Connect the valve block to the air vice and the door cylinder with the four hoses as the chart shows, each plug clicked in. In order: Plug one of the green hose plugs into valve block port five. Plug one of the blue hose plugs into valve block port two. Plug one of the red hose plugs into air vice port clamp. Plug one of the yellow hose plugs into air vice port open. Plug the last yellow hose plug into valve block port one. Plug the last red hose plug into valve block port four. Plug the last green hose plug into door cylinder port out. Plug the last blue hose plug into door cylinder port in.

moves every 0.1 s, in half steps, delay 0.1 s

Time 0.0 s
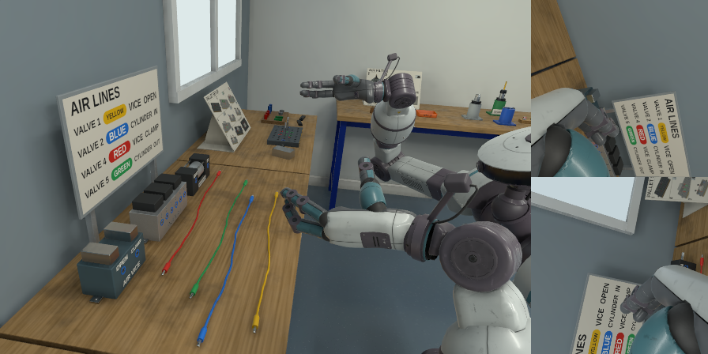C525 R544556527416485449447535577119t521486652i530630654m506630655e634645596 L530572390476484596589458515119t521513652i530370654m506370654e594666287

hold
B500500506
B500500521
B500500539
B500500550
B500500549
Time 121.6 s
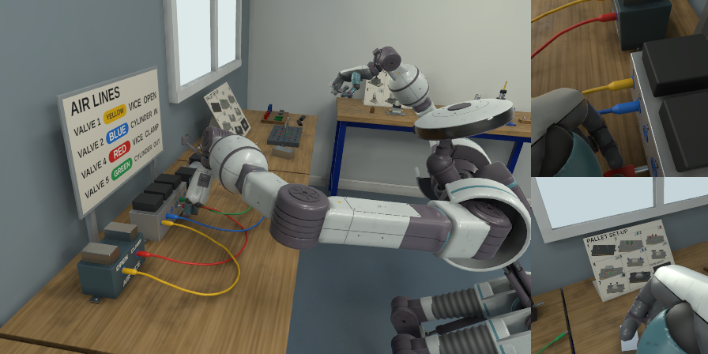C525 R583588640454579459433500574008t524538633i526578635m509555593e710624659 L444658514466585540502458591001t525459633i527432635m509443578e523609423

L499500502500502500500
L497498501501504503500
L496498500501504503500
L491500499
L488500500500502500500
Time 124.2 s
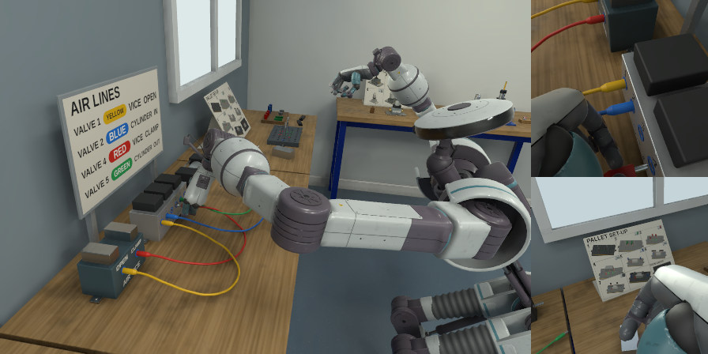C525 R583588640454579459433500574008t524538633i526578635m509555593e710624659 L444658514465583544512458590000t526459633i528432635m509444578e524609419

L501500498500504504500
hold
hold
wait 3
L500502500502498501500
L497504501t500491496i501510494
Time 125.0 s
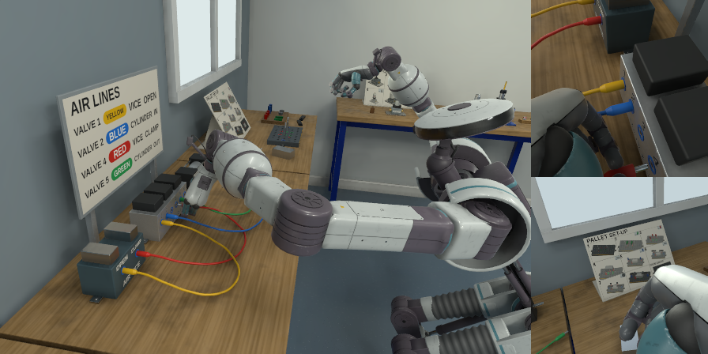C525 R583588640454579459433500574008t524538633i526578635m509555593e710624659 L444658514464582544514458590000t526459633i528432635m509444578e524609418

L493502500500498500500
L490500501
L490500501
L490500501
hold
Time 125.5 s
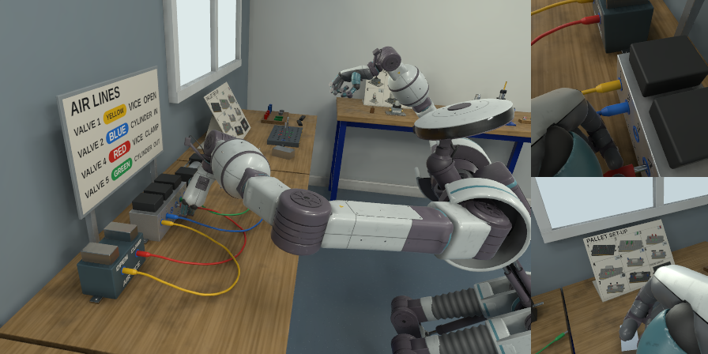C525 R583588640454579459433500574008t524538633i526578635m509555593e710624659 L442658514463582544513458590000t525459633i527432635m509444578e524610419

Lt501491497
Lt501489496i502511493
Lt501490496i502510494
L497502501t502487495i503513492
L495502501t501489496i502511493
L490502501t502487495i503513492
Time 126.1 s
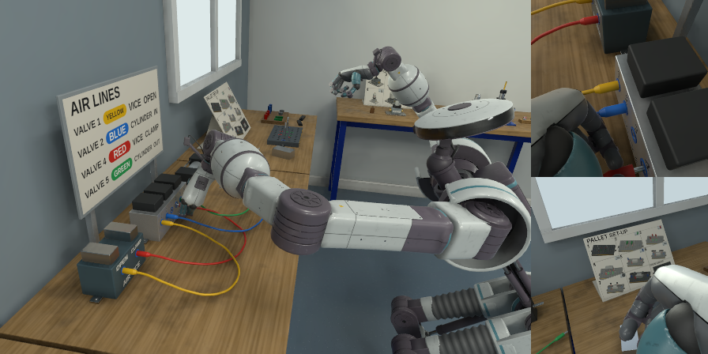C525 R584588640454579459433500574008t524538633i526578635m509555593e710624659 L441658514463582544513458590000t525459633i527432635m509444578e524610420

L487500502t502484493i503516490
L485500503t503482491i504518488
L484502504t503480490i504520486
L482502503
L480502502
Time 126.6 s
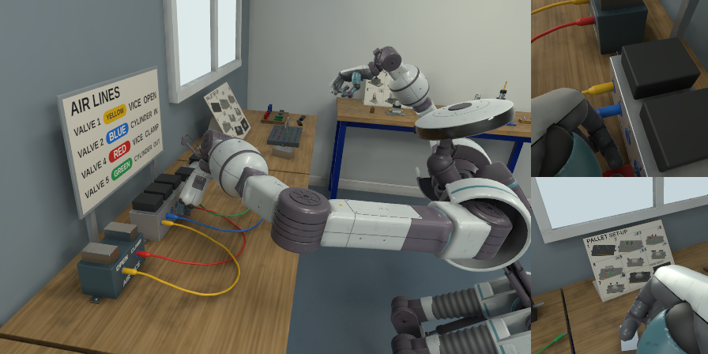C525 R584588640454579459433500574008t524538633i526578635m509555593e710624659 L439658515463582544513458590000t523458633i528432635m509444578e523610421

L477504503
L476504505t504480490i504519488
L475504504
L477504503
L497504501500500500500
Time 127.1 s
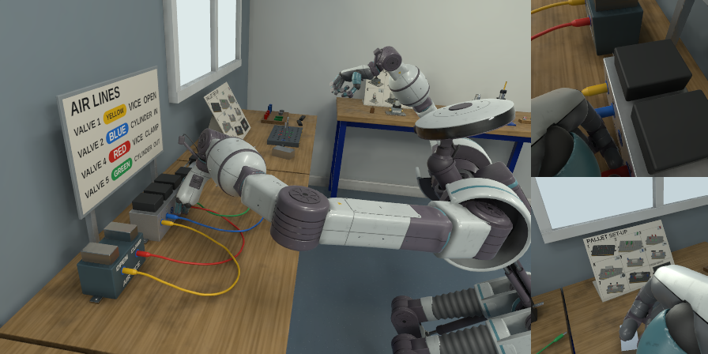C525 R584588640454579459433499574008t524538633i526578635m509555593e710624659 L437658515463582544513458590000t521457632i527431636m509444578e523610423

L498504499
hold
hold
hold
hold
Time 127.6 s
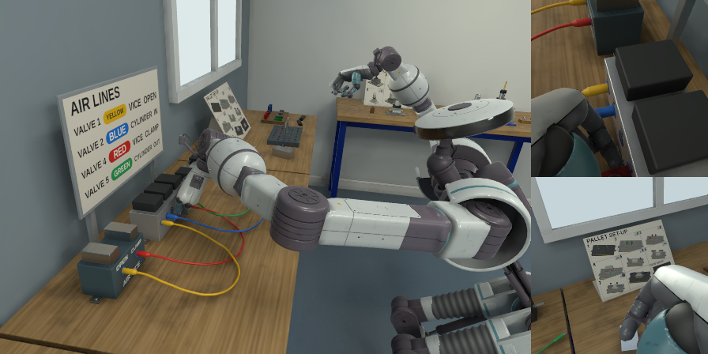C525 R584588640454579459433500574008t524538633i526578635m509555593e710624659 L438658515463582544513458590000t522458632i527432636m509444578e523610423

hold
L498504499
hold
hold
hold
L500504500
L503504499
hold
hold
hold
L500500500
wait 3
Lt502488494i502512493
Lt500498499i500502499
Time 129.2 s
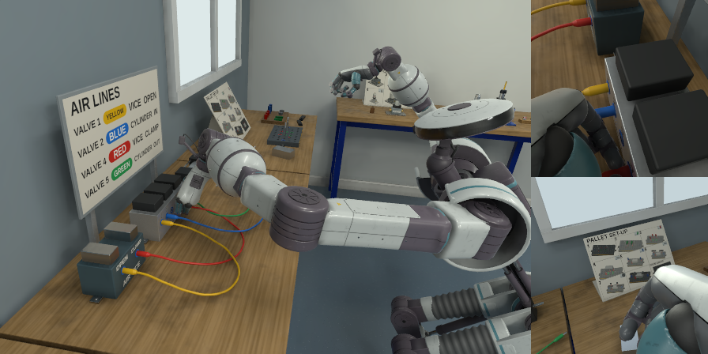C525 R583588640454579459433500574008t524538633i526578635m509555593e710624659 L438658515463582544513458590000t522458633i527432636m509444578e523610422

Lt500501500i500499500
hold
Lt501501500i500499500
Li500499500
Lt500504500i499496500
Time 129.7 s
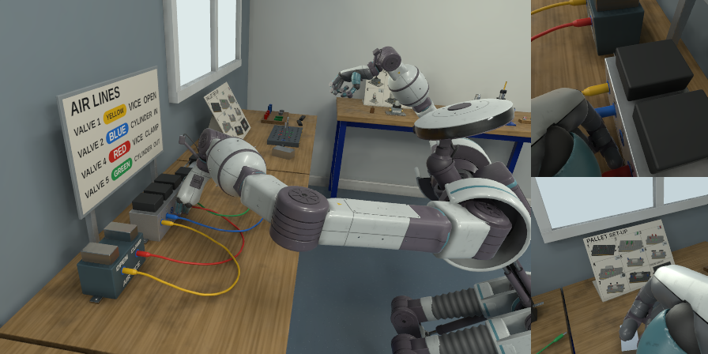C525 R583588640454579459433500574008t524538633i526578635m509555593e710624659 L438658515463582544513458590002t522460633i527430636m509444578e523610422

Lt501505500i499491499m500501506
Li499490499m500502509
Lt502500501i499491500m500502509
L500498493t501498501i499493501m500500508
L503492488t500497500i499494501
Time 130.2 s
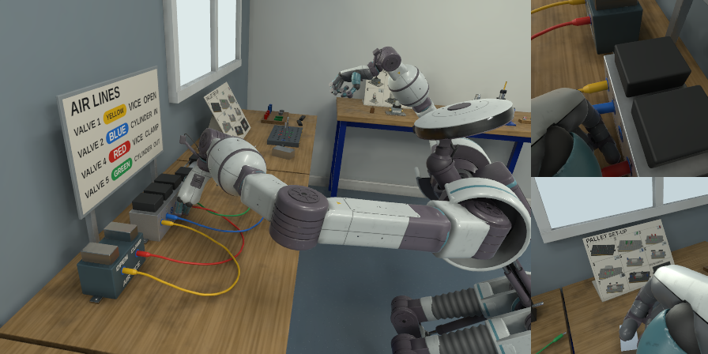C525 R584588641454579459433500574008t524538633i526578635m509555593e710624659 L438658516463582543513458590008t524464633i527424634m509447588e523610423

L509484484502502501500t500497500m500499503
L515470486m500499502
L522460499501506503500t501500500
L530454524500514504500t500501500i500502500
L537456547498520508500t500500499i500501499
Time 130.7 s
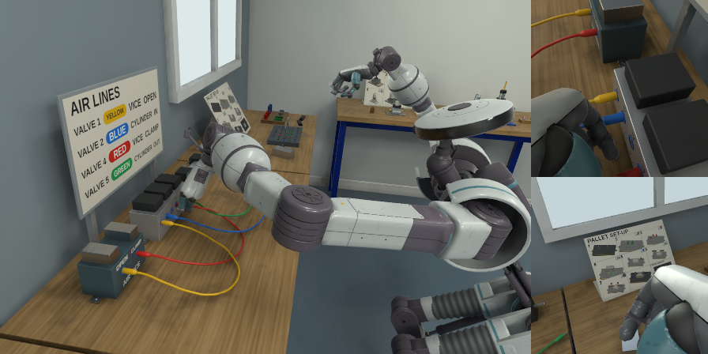C525 R583588640454579459433500574008t524538633i526578635m509555593e710624659 L443650516464581545519459589009t524461633i526419635m509445593e524606419

L543468569497526510500t500501500i500501500
L546484584497530512500
L546496592496532514500t500498499i500503499m500500499
L546502592496532514500t500495498i501506498m500501496e496494530
L550506594496534514500t500493497i501507497e496494535
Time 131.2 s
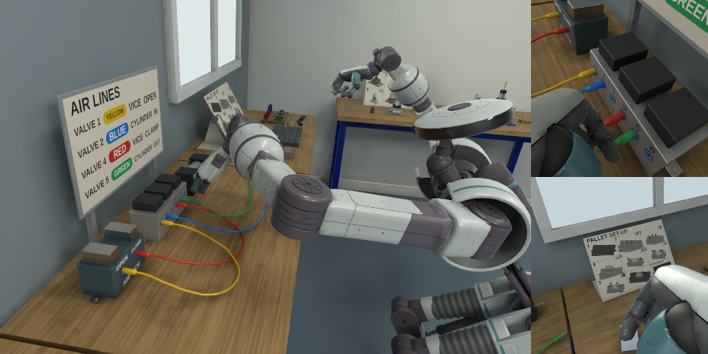C525 R583588640454579459433500574008t524538633i526578635m509555593e710624659 L456645538468579552547466581005t524459632i526422634m509445591e524603427

L551504592496532514500t500503501i500499501m500500502e496498535
L551504592497532512500t500505502m500500503e496498539
L548506593499532513500e496498542
L548508593498532515500
L550504594496534514500
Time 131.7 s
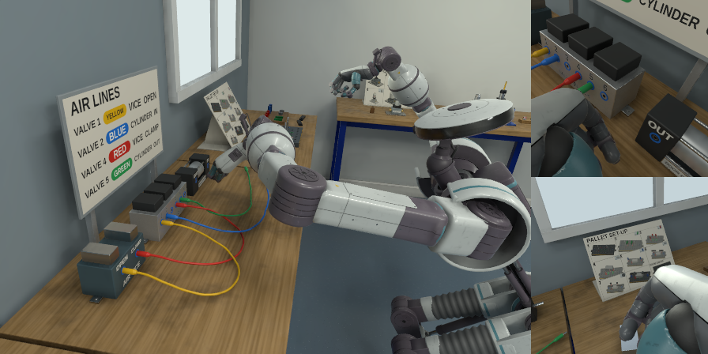C525 R583588640454579459433500574008t524538633i526578635m509555593e710624659 L470646564474577558573477564008t524462633i526422635m509446592e523602438

L551508592496534514500
L548506593499532513500
L548506593499532513500e500502551
L546508592497532512500e503498555
L542512587497530512500
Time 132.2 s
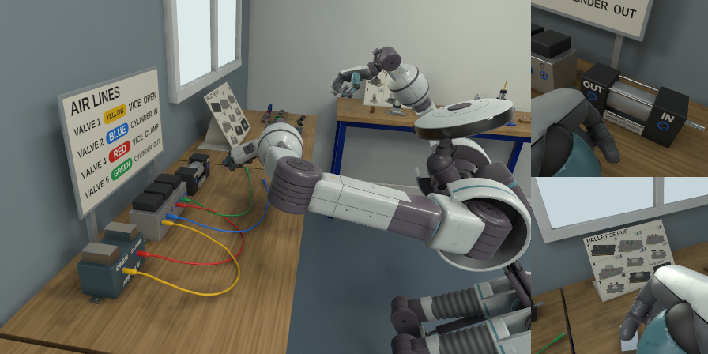C525 R583588640454579459433500574008t524538633i526578635m509555593e710624659 L483648590483577561591489539008t524462633i526422635m509446592e523603453

L536518581499526513500
L528532572498522511500
L517540563499520509500
L507542548501514505500
L501538533501510503500
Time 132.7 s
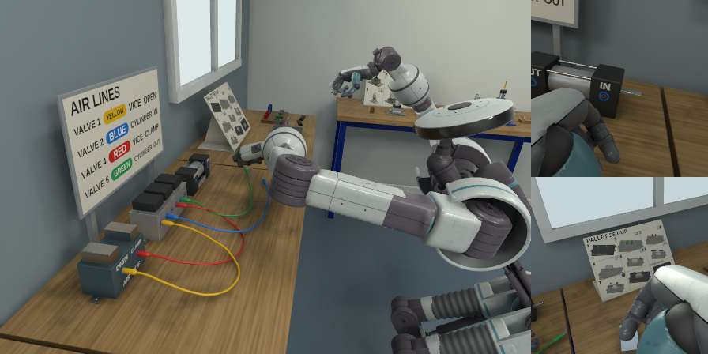C525 R583588640454579459433500574008t524538633i526578635m509555593e710624659 L491657609489577563598498520008t524462633i526422635m509446592e523608465

L500526521501506503500
L500514512501504503500
L500506504
hold
hold
